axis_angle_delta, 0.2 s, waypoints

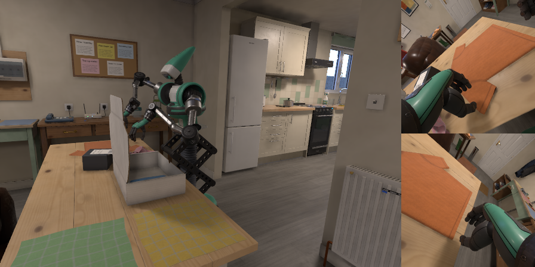R 448 -137 881, 0 0 -100, 100 0 0, 36, tips 15 21 124, 21 72 125, 4 73 125, -12 73 122, -27 75 109. L 384 117 863, 0 0 -100, -100 0 0, 36, tips 15 -21 124, 21 -72 126, 4 -73 125, -12 -73 122, -27 -75 109. Base. Camera 688 1524 1205, -46 -86 -21, -88 47 3

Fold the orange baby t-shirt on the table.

right position: 0.2 0.8 -1.5; rotation: 0.60 -0.80 -0.02 0.2; gripper: 3.7; thumb: 0.0 -0.1 0.0; index: 0.0 0.0 0.0; middle: 0.0 0.0 0.0; ring: 0.0 0.0 0.0; little: 0.0 0.0 0.0
left position: -0.4 0.0 -1.0; gripper: 3.7; thumb: 0.0 0.1 0.0; index: 0.0 0.0 0.0; middle: 0.0 0.0 0.0; ring: 0.0 0.0 0.0; little: 0.0 0.0 0.0
base: 0.0 0.0 0.0
